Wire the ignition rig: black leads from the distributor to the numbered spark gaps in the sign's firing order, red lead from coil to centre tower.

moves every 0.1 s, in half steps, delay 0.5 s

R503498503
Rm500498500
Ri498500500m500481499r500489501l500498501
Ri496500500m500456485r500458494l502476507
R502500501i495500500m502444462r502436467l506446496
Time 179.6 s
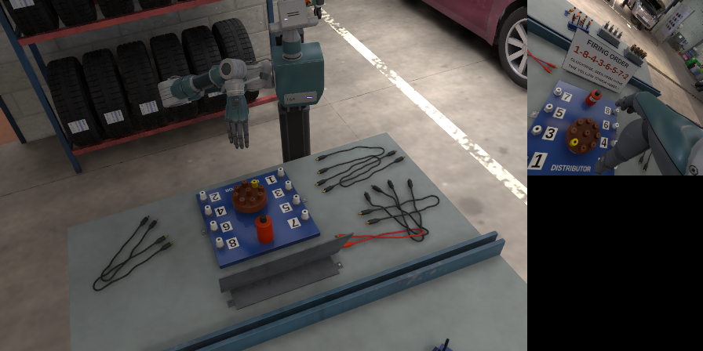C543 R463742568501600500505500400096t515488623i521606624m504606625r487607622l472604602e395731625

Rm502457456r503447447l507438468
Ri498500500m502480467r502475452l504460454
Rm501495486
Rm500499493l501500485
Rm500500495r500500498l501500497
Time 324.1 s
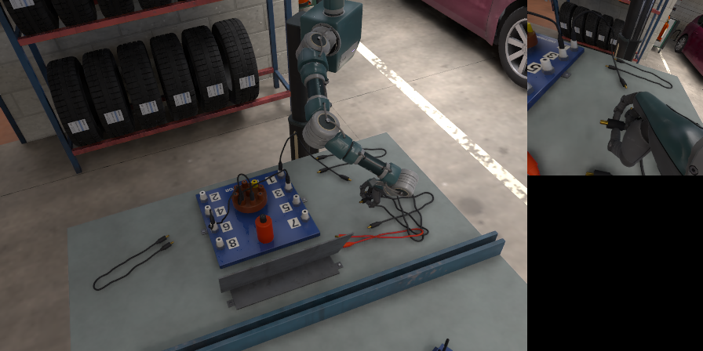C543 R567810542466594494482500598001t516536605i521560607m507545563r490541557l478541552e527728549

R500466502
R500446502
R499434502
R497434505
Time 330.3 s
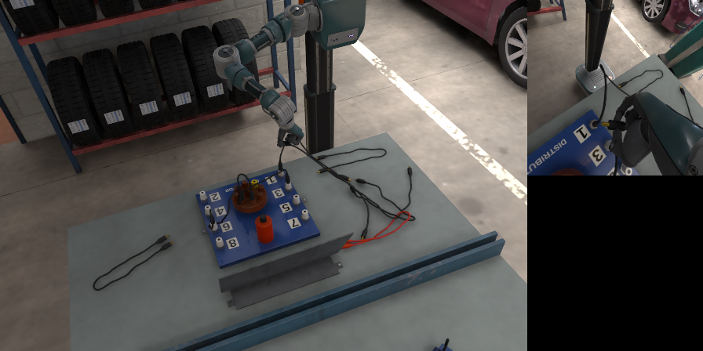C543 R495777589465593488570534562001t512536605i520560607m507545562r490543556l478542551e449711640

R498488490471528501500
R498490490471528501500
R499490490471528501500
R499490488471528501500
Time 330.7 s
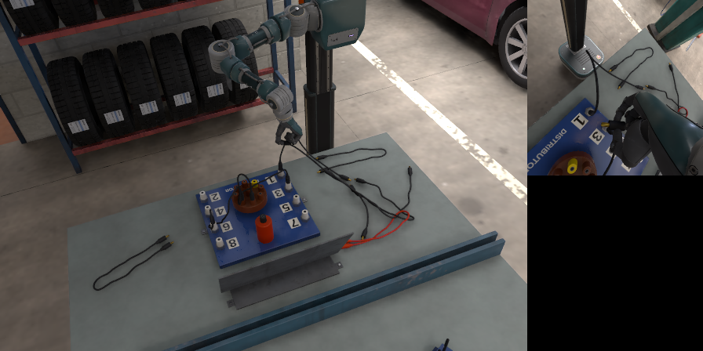C543 R494773586459588477579547539001t512536605i520560607m507545562r490543556l478542551e444708645

R499492488471528501500
R499492488471530501500t508516491
R497494488471530501500
R497494488471530501500
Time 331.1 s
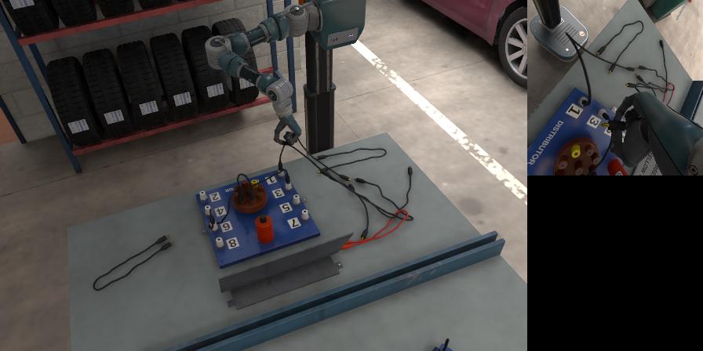C543 R493771583453582468584553513001t512536605i520560607m507545562r490543556l478542551e441706650

R497496488471530501500
R498494486471530501500
R498496486474530503500
R496496484474530503500
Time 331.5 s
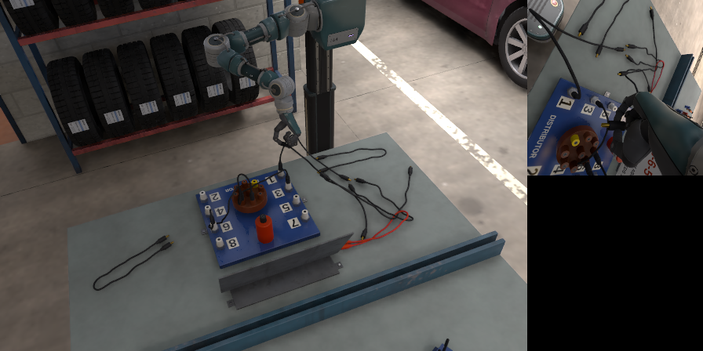C543 R492769580445575463583554486001t512536605i520560607m507545562r490543556l478542551e440705652

R496498484474530503500
R496498484474530503500
R496500483474532503500e516514475
R495500481474532503500e520516472
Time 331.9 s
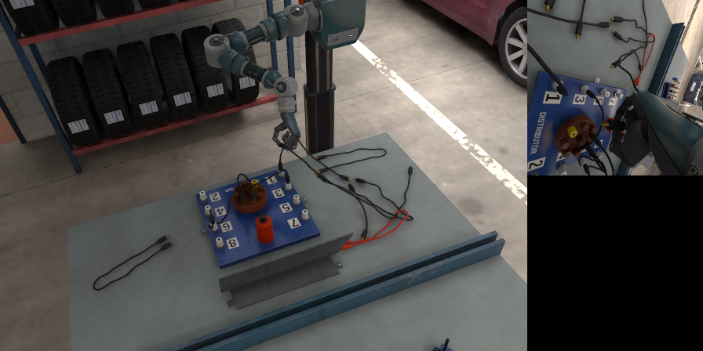C543 R491768577436567462577549459001t513536605i520560607m507545562r490543556l478542551e440706652

R495500479474532503500e520516472
R493502481476532504500
R493504479476534504500
R491506480477534506500
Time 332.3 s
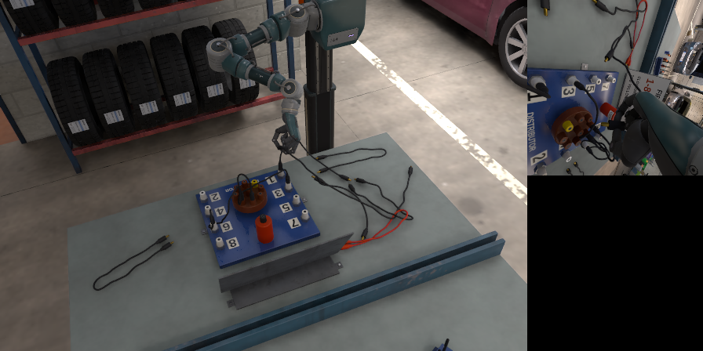C543 R489768573427559465564541436001t513536605i520560607m507545562r490543556l478542551e442709648

R490508476477534506500
R490508476479532507500
R491512473479532507500
R489514472480534509500
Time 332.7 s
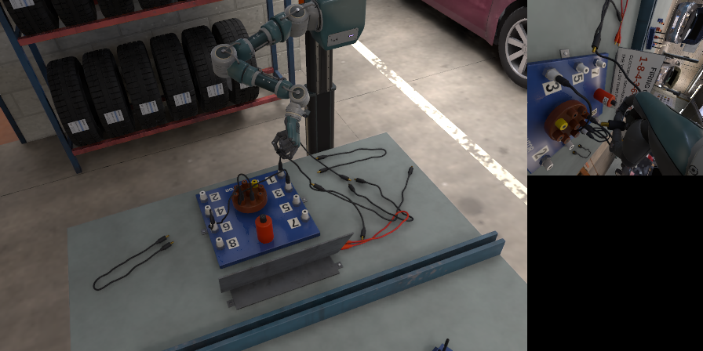C543 R487768569419553473547529417001t513536605i520560607m507545562r490543556l478542551e447713642

R486518470480534511500
R485520467480534511500
R481526466481532513500
R473530468483532515500
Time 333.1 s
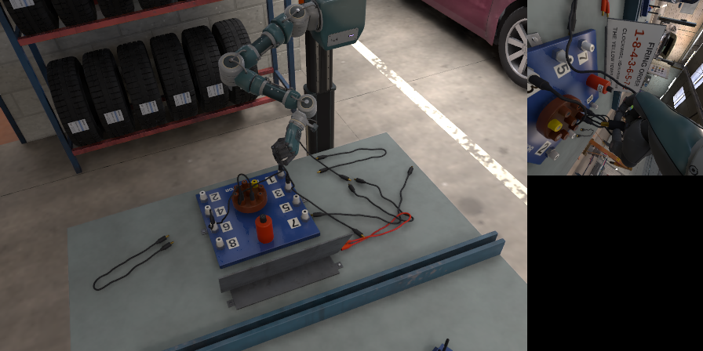C543 R485770564413546486525517405001t513536605i520560607m507545562r490543556l478542551e454718636

R461532475485526514500e544524478
R450530484486520512500
R449522494491512506500
R458516505
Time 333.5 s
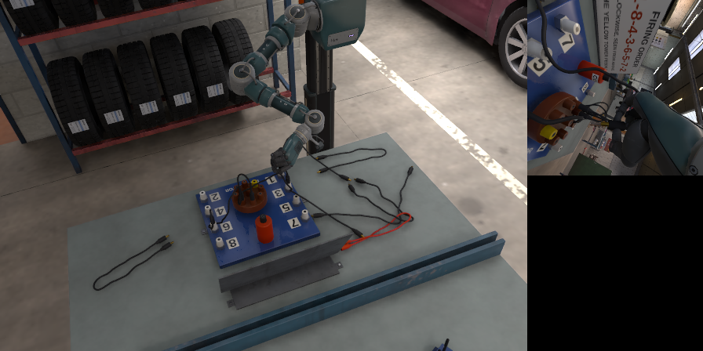C543 R482773558408539502500505400001t513536605i520560607m507545562r490543556l478542551e463725629

R477504506
R493500504
hold
hold
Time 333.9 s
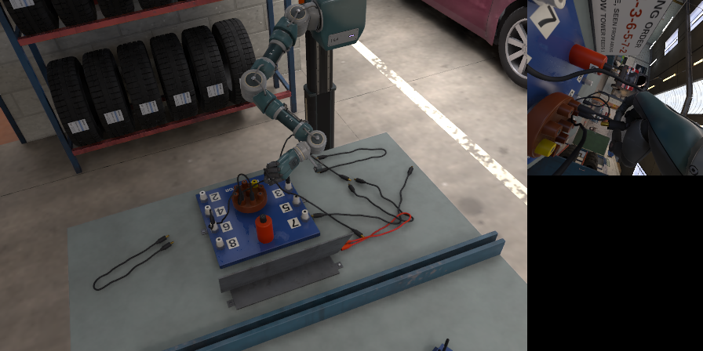C543 R474779553406531516481494402001t513536605i520560607m507545562r490543556l478542551e472730625

hold
hold
hold
hold
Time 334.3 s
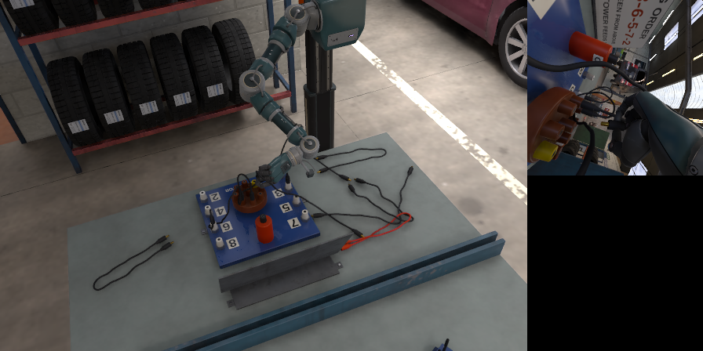C543 R468782553407531518479492403001t513536605i520560607m507545562r490543556l478542551e470731626

R501510504494506501500
R501522506489512505500
R503534505483518506500
R503536503479520507500
R501532504479522507500
R501522504481520507500
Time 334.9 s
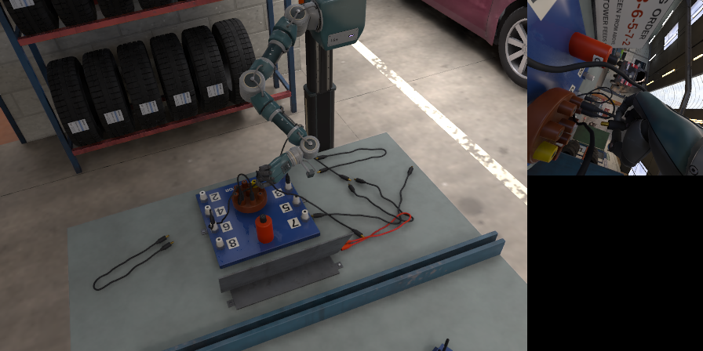C543 R468782553407531518479492403002t514536605i520560607m507545562r490543556l478542551e470731626

R500512502485516506500
R500506502489512505500
hold
R501498504496502501500
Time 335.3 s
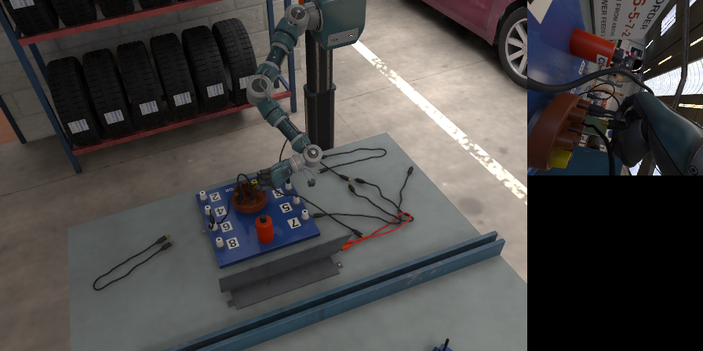C543 R468788554408529525469482407002t514536605i520560607m507545562r490543556l478542551e478737624

hold
hold
hold
hold
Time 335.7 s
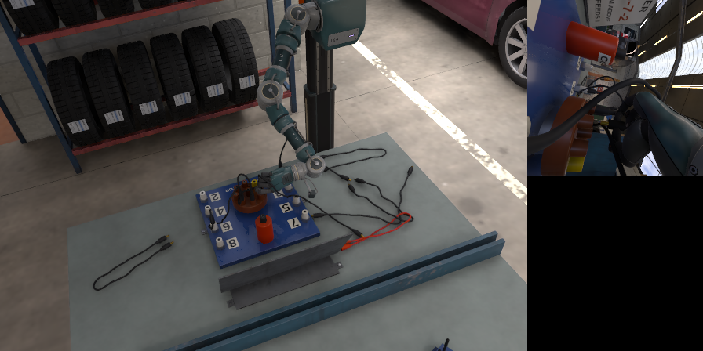C543 R468791554410528533459471414002t514536605i520560607m507545562r490543556l478542551e487741622

R501502504503500497500
R499506504506500492500
R499508502506500492500
R499508502504500493500
R501508504503500495500
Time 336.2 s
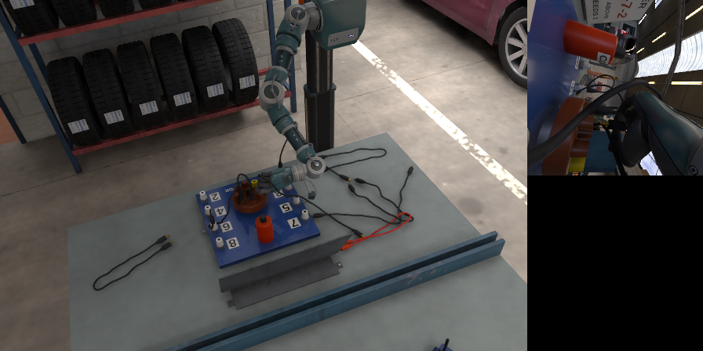C543 R468791554410529534458469414002t514536605i520560607m507545562r490543556l478542551e487742622

R499508504
R501510504
R500510502
hold
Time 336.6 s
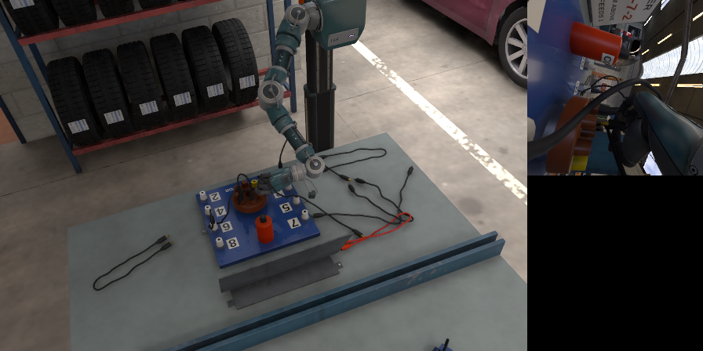C543 R468793554411531535457474413002t514536605i520560607m507545562r490543556l478542551e487741623

hold
hold
R501506504
R503510505
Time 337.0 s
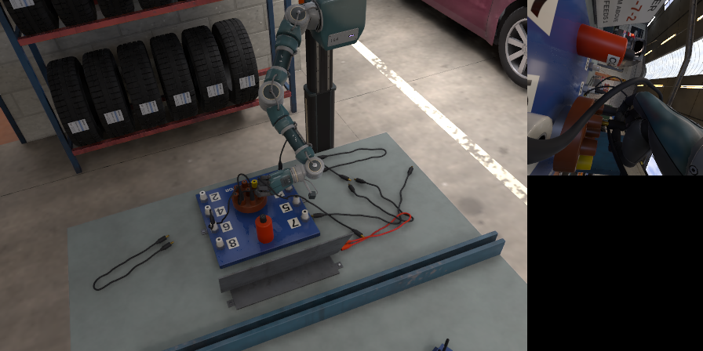C543 R468795554412532535457476413002t514536605i520560607m507545562r490543556l478542551e487742623

R504516509
R505520513
R507522513
R507524511
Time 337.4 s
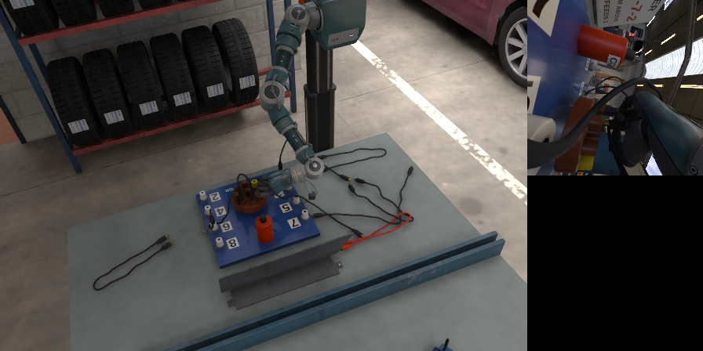C543 R468796554412532535457476413002t514536605i520560607m507545562r490543556l478542551e488742623

R504524507
R501524506
R502524508
R501524510
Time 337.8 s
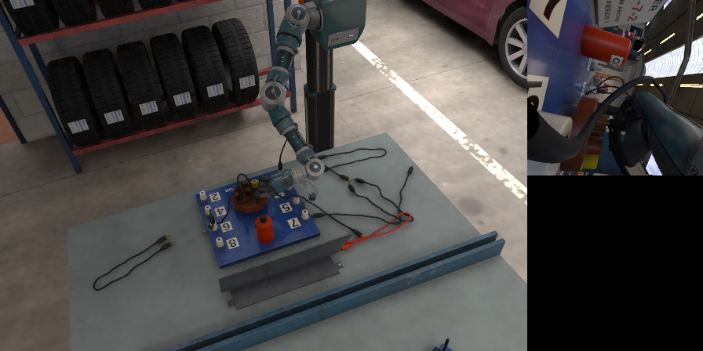C543 R468797555412532535456475414001t514537605i519561607m507545562r490543556l478542551e488743623

R502522510
hold
R506514509
hold
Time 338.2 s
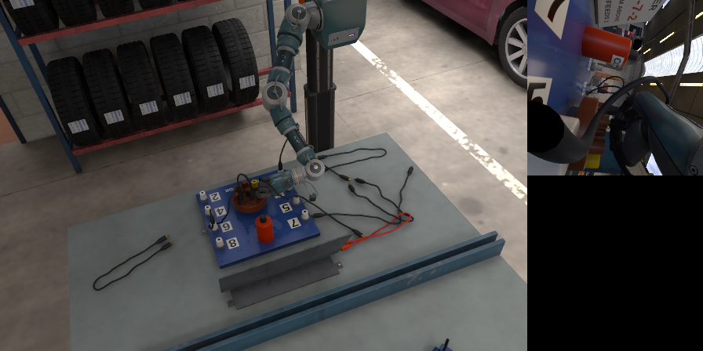C543 R468798555412533535456474414001t513538604i519562606m507545562r490543556l478542551e490744623

hold
R503508503
R500500500
R500498498
R500498498
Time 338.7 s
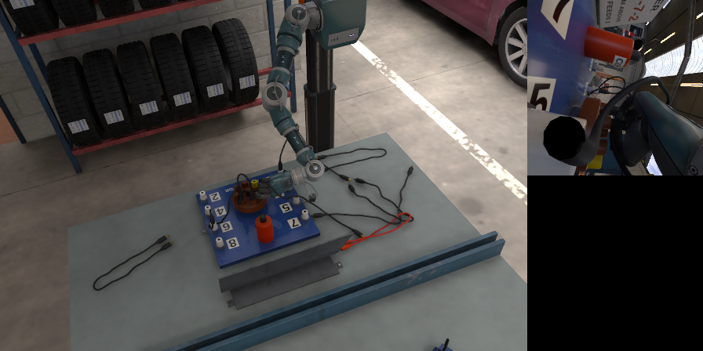C543 R468799555412533535456475414001t513538604i519562606m507545562r490543557l478542551e490745623

hold
hold
R501488504
R501480504e490484494
R501484504e497488495
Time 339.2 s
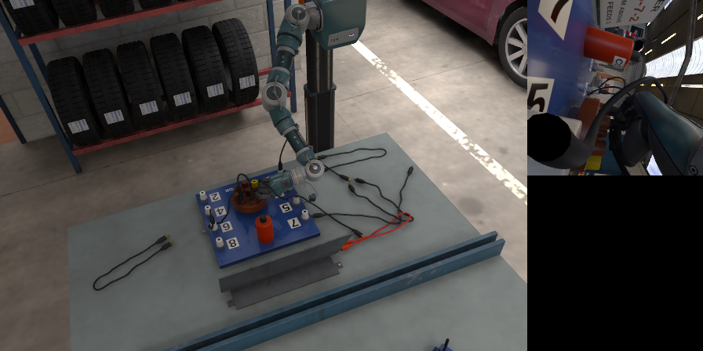C543 R468799555412533535456476413001t514537605i519561606m507545562r490543556l478542551e490744623

R503492505
R504502509
R505508511
R507514513
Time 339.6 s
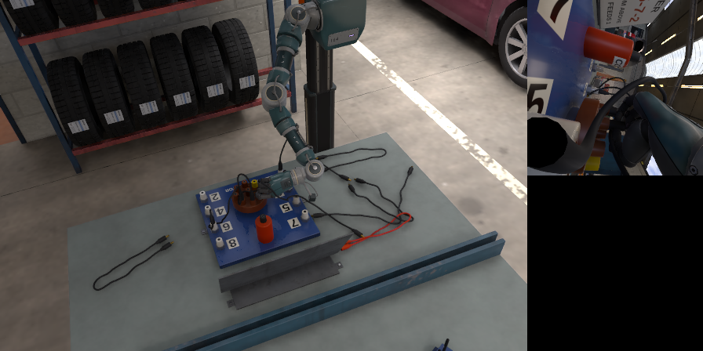C543 R468798555412533535457476413002t514536605i520560606m507545562r490543556l478542551e489744623

R507518511
R506520509
R504520507
R502520508
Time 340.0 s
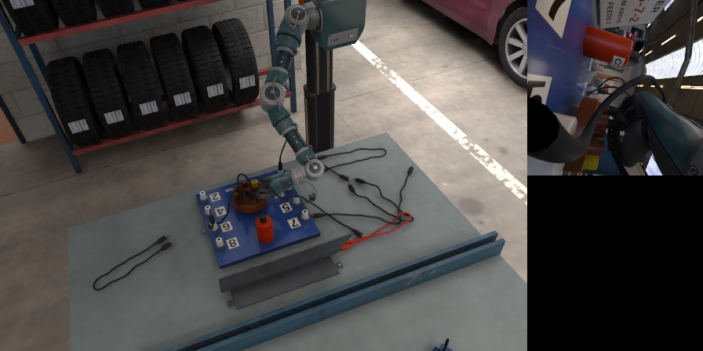C543 R468798555412532535457476413002t515536605i520560607m507545562r490543556l478542551e488743623

R503518512
hold
R504518509
hold
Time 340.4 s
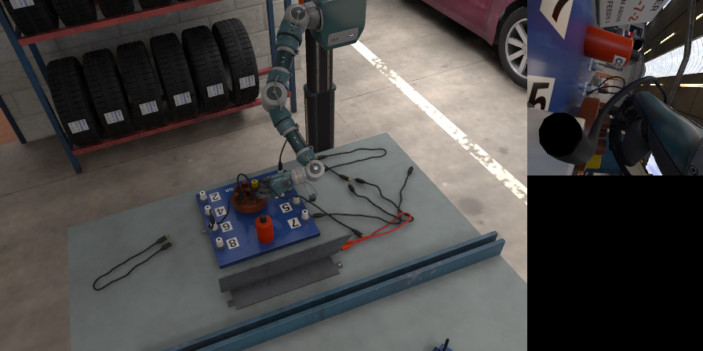C543 R468799555412532535456475414001t514538605i519562607m507545562r490543556l478542551e490744623

hold
R503508503
R500500500
R500498498
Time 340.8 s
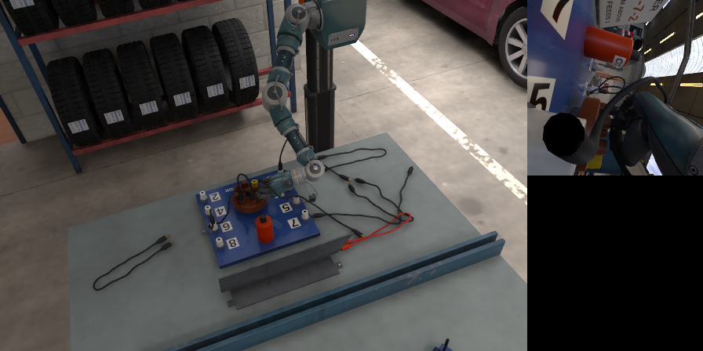C543 R468799555412533535456475414001t513538604i519562607m507545562r490543556l478542551e490744623

R500498500
hold
hold
R501488504
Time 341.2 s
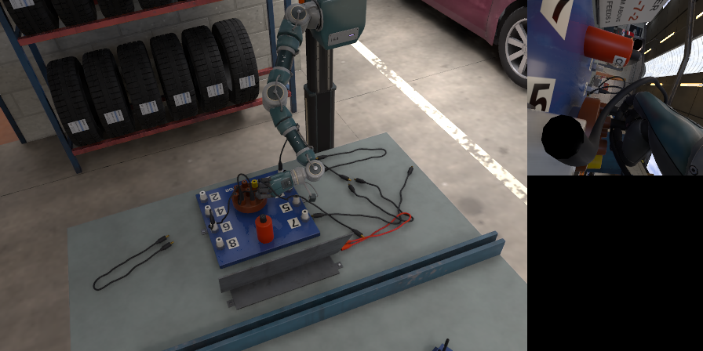C543 R468799555412533535456475414001t513538604i519562607m507545562r490543556l478542551e490744623

R501478504
R501484504
R503494503
R504502509
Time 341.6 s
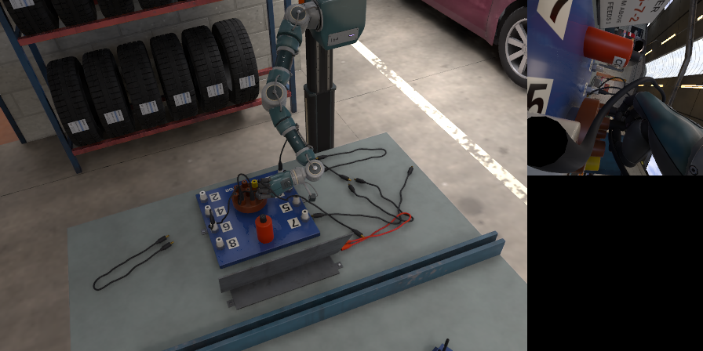C543 R468798555412533535457476413002t514536605i520560607m507545562r490543556l478542551e490743623

R505508513
R507514513
R507520511
R506520509
